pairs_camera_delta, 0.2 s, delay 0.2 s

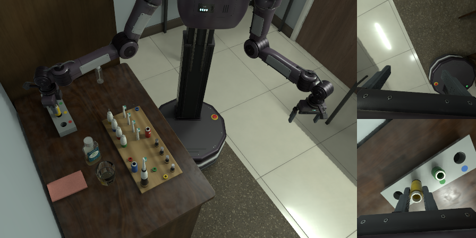R -558 -48 1444, -7 59 81, -5 -81 59, 26. L 579 4 1476, -7 59 81, -100 -1 -8, 110. Base. Camera 1256, 7 -59 -80

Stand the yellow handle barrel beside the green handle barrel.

R: position x=+4 y=+0 z=+0 grip=-12 | L: position x=+0 y=+0 z=+0 rotation rx=-0.1 ry=-0.1 rz=+0.0 | base forward=+0 left=+0 turn_left=+0.0
